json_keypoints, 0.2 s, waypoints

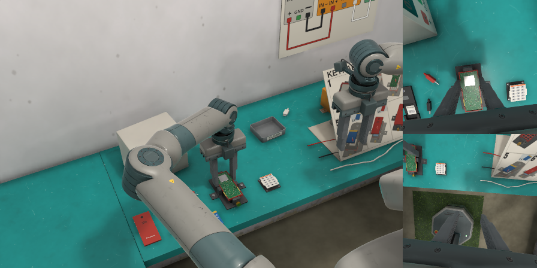R 496 -167 236, 0 0 -100, 0 -100 0, 56. L 681 132 37, 0 0 -100, 8 -100 0, 48. Camera -277 481 1097, 73 -22 -65, -33 -94 -6
{"right": {"points": [496.3, -167.4, 355.6, 495.8, -129.4, 235.6, 495.7, -205.4, 235.5]}, "left": {"points": [681.0, 132.5, 156.7, 683.9, 98.4, 36.8, 678.7, 166.3, 36.7]}}

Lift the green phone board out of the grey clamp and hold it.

{"right": {"points": [500.2, -157.9, 350.0, 499.8, -119.9, 230.0, 499.7, -195.9, 230.1]}, "left": {"points": [681.4, 132.9, 163.1, 684.1, 100.8, 43.2, 679.2, 164.8, 43.1]}}
